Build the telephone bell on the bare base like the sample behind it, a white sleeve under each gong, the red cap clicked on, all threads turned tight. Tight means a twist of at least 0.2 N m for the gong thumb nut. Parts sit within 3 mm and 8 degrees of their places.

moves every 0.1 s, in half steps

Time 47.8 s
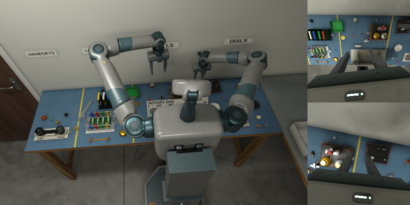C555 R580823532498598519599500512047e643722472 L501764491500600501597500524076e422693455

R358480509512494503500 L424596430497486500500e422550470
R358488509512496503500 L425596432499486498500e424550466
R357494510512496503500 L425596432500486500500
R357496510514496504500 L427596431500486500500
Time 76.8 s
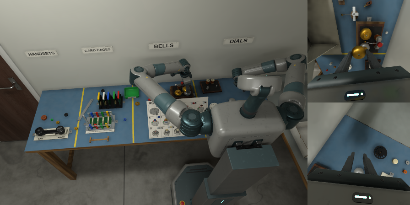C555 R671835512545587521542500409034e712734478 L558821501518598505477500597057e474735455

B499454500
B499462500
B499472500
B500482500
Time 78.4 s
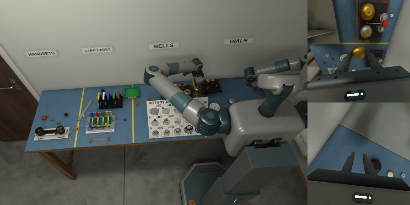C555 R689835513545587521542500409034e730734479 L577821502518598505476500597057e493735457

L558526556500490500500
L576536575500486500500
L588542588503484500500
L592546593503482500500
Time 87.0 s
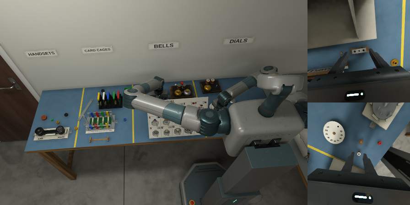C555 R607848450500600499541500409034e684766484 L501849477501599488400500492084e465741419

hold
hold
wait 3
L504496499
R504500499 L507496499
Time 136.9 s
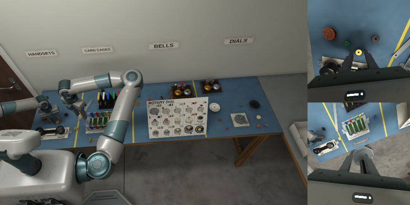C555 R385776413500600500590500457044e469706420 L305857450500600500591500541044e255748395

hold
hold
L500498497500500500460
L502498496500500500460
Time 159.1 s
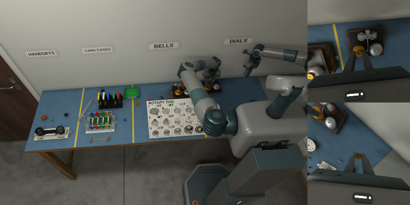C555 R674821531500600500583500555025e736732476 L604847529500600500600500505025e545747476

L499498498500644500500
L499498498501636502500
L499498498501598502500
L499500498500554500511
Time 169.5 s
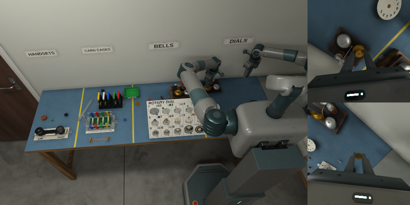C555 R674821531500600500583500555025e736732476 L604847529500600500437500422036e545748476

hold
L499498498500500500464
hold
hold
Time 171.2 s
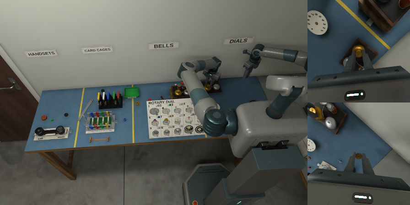C555 R674821531500600500583500555025e736732476 L604847529500600500427500569025e545747476

L499498498500638500500
L499498498500638500500
L499498498498638501500
L499498498498638501500
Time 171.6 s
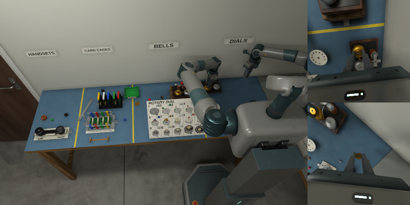C555 R674821531500600500583500555025e736732476 L604847529500600500498500600025e545747476

L499498498498638501500
L499498498500638500500
L499498498500638500500
L499498498500638500500e511498504
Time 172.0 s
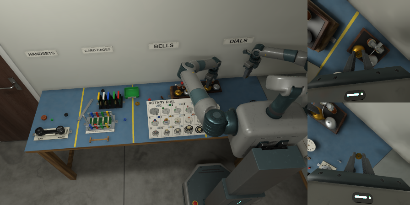C555 R674821531500600500583500555025e736732476 L604847529500600500569500572025e545748476

L499498498498638501500
L499498498498638501500
L499498498498638501500
L499498498500638500500
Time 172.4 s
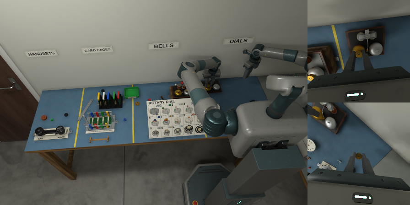C555 R674821531500600500583500555025e736732476 L604847529500600500600500502025e545747476

L499498498500638500500
L499498498501630502500
L499498498501594502500
L499498498500552500511
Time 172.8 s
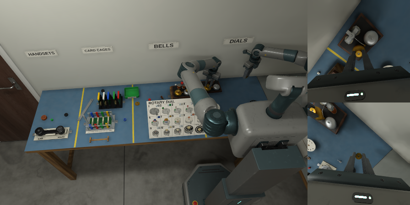C555 R674821531500600500583500555025e736732476 L604847529500600500580500440025e545747476

hold
hold
L499498496
hold
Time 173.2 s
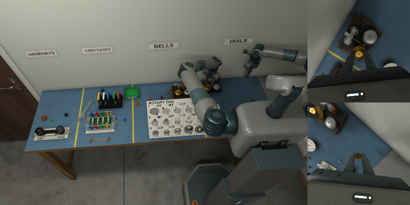C555 R674821531500600500583500555025e736732476 L604847529500600500577500436036e546747476

hold
hold
L497498497501456502500
L497498497501412502500
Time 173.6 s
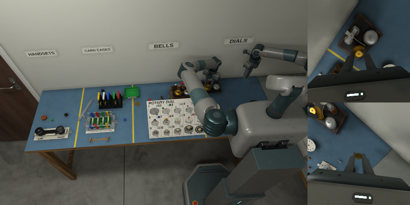C555 R674821531500600500583500555025e736732476 L604847529499600500584500445036e546747476

L500498497502378499500
L500498497502368499500e506502501
L499498496502364499500
L497498497500362500500
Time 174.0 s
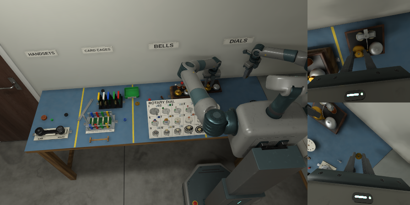C555 R674821531500600500583500555025e736732476 L604847529499600500599500517036e545747476

L500496497500362500500
L500498497502362499500
L500498497502362499500
L497498497502362499500
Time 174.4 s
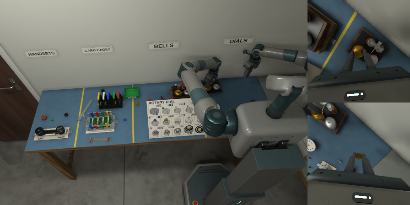C555 R674821531500600500583500555025e736732476 L605847529500600500558500582036e545747476

L497498497500362500500e507502499
L497498497500362500500
L499498498500362500500
L499498498502362499500
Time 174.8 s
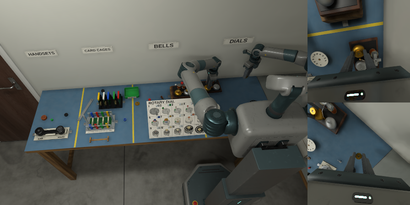C555 R674821531500600500583500555025e736732476 L604847529499600500483500598036e546747476

L499498496502362499500
L499498496502362499500
L497498497500362500500
L497498497500362500500
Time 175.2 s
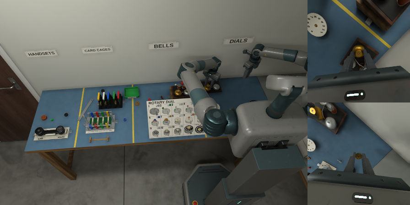C555 R674821531500600500583500555025e736732476 L604847529500600500418500557036e545748476

L499498498500362500500e510500502
L500498497503362500500
L499496498503364500500
L499496496500364500500
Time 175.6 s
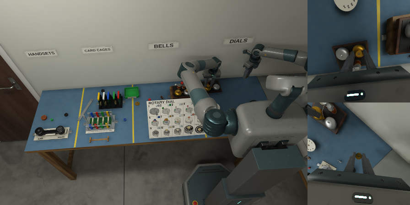C555 R674821531500600500583500555025e736732476 L604847529500600500400500492036e545747476

L497496497500362500500
L497498497500368500500
L497500497500406500500
L499498498500448500500
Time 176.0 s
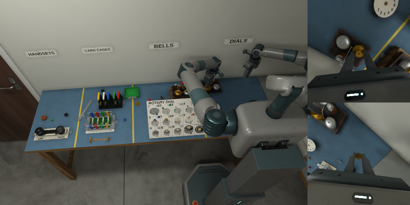C555 R674821531500600500583500555025e736732476 L604847529500600500431500428036e545748476

L499498498
hold
hold
L499498496500500500464
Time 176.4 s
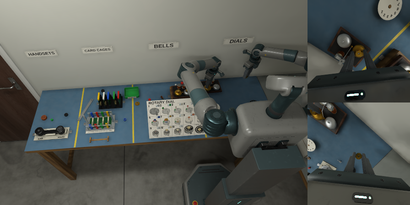C555 R674821531500600500583500555025e736732476 L604847529500600500437499422033e545748476

hold
hold
hold
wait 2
L500498497502544499500
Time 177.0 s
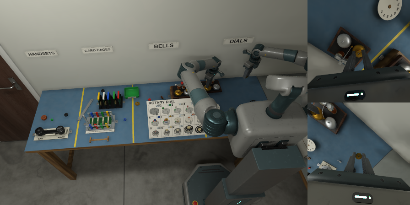C555 R674821531500600500583500555025e736732476 L604847529500600500437499423025e545748476

L500498497500588500500
L500498497500622500500
L500498497500634500500
L500498497500636500500
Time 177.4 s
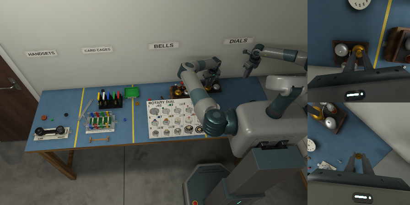C555 R674821531500600500583500555025e736732476 L604847529499600500403499478025e545748476

L499498496500638500500
L499498496500638500500
L499498496500638500500e511498504
L499498496500638500500
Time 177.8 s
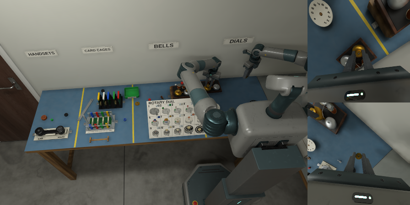C555 R674821531500600500583500555025e736732476 L604847529500600500415500553025e545748476

L499498496498638501500
L497498497498638501500
L497498497498638501500
L497498497500638500500
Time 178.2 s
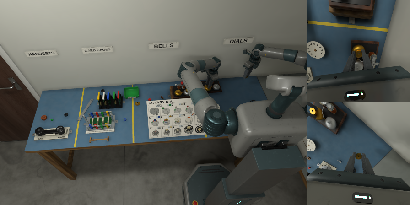C555 R674821531500600500583500555025e736732476 L604847529500600500469500595025e545747476

L497498497500638500500
L499498498500638500500
L499498498498638501500
L499498498498638501500
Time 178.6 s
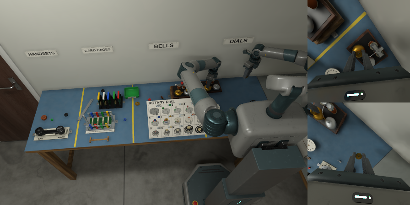C555 R674821531500600500583500555025e736732476 L604847529500600500545500589025e545747476

L499498498498638501500
L499498498498638501500
L499498498498638501500
L499498498500638500500
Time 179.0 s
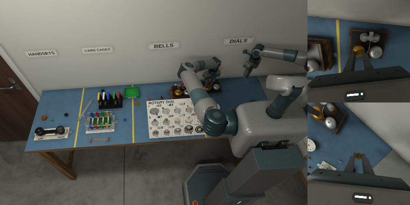C555 R674821531500600500583500555025e736732476 L604847529500600500598500521025e545748476

L499498498500638500500e510498502
L499498498500638500500
L499498498500630500500
L499498498501594502500
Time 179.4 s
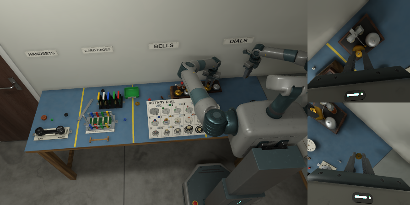C555 R674821531500600500583500555025e736732476 L604847529500600500585500448025e546747476

L499498498501552502511
hold
hold
hold
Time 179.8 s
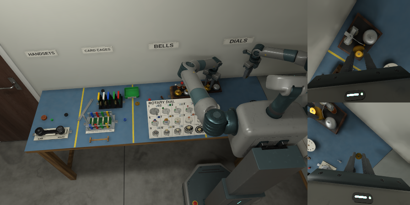C555 R674821531500600500583500555025e736732476 L604847529499600500577501436036e546747476

hold
hold
L499498496500456500500
L500498497500412500500
L500498497502378499500
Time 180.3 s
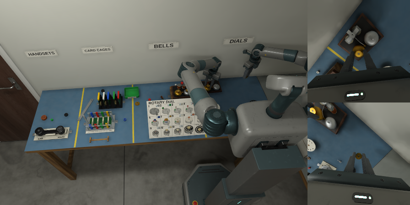C555 R674821531500600500583500555025e736732476 L604847529499600500588501452036e546747476

L499498498502366499500
L497498497502364499500
L497498497502362499500
L497498497500362500500e508502501
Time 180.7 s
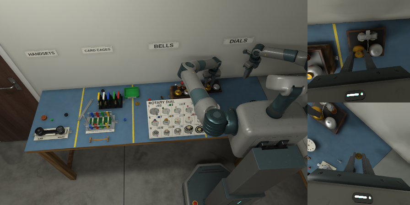C555 R674821531500600500583500555025e736732476 L604847529499600500596500526036e546747476

L497498497500362500500
L497498497502362499500
L500498497502362499500
L500498497502362499500
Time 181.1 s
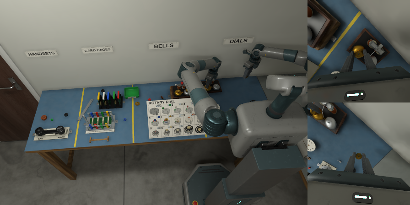C555 R674821531500600500583500555025e736732476 L604847529499600500549500587036e546747476

L499498496502362499500
L497498497502362499500
L497498497500362500500e508502501
L499498498500362500500
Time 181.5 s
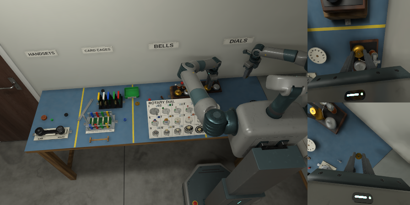C555 R674821531500600500583500555025e736732476 L604848529500600500482500598036e545748476

L499496498500364500500
L500498497502364499500
L499498496502362499500
L499498496502362499500
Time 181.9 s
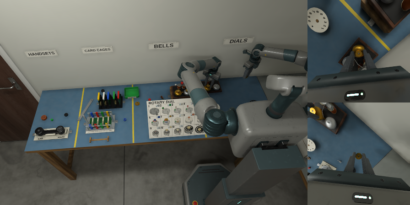C555 R674821531500600500583500555025e736732476 L605847529500600500413500549036e546748476

L497498497500362500500
L497498497500362500500
L499498498500362500500e510502502
L499496498503362500500
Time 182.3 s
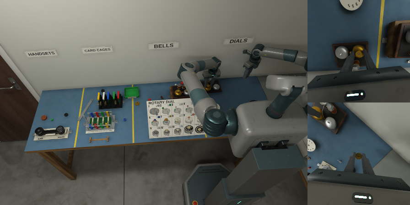C555 R674821531500600500583500555025e736732476 L604848529500600500404500473036e545748476

L499496498503370500500
L499498496500406500500
L497498497500448500500
hold
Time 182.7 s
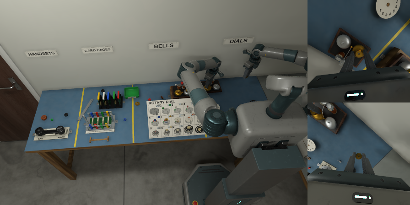C555 R674821531500600500583500555025e736732476 L604847529500600500435500424036e545748476

hold
hold
L499498496500500500464
hold
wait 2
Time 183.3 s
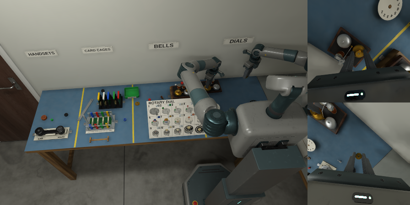C555 R674821531500600500583500555025e736732476 L604847529500600500437500422036e545748476

L499498498
hold
hold
hold
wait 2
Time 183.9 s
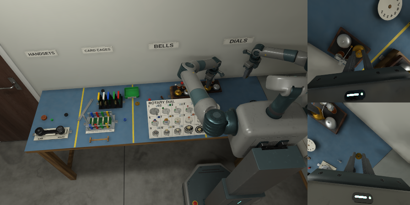C555 R674821531500600500583500555025e736732476 L604847529500600500437500422025e545748476

L499498498500544500500
L499498498500588500500
L499498498500622500500
L499498498500634500500
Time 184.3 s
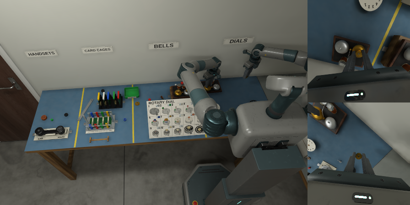C555 R674821531500600500583500555025e736732476 L604847529500600500409500459025e545748476

L499498498500636500500
L499498498500638500500
L499498498498638501500
L499498498498638501500
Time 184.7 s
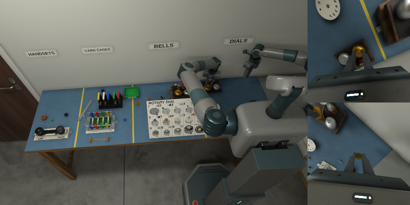C555 R674821531500600500583500555025e736732476 L604847529500600500404500526025e545748476

L499498498500638500500
L499498498500638500500e510498502
L499498498500638500500
L499498498500638500500
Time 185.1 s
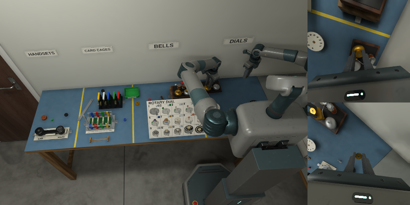C555 R674821531500600500583500555025e736732476 L604847529500600500451500587025e545747476

L500498497500638500500
L500498497500638500500
L500498497500638500500
L500498497500638500500
